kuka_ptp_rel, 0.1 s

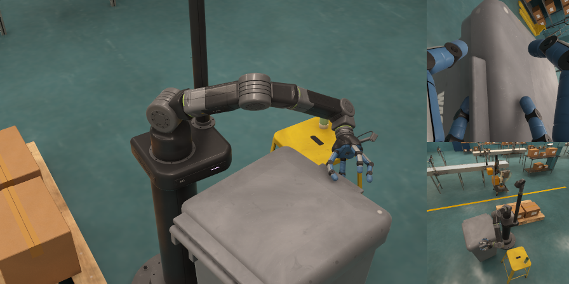R joints -36 62 43 78 76 -98 27, 491 412 881, 83 -42 -36, -37 -91 19, 97, tips 0 -57 147, 57 0 147, 0 57 147, -57 0 147. Camera 1562 -626 2183, -70 36 -62, 48 88 -4

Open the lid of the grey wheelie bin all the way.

PTP_REL {A1 0.44, A2 -0.92, A3 0.69, A4 -0.06, A5 0.84, A6 0.00, A7 -0.47}
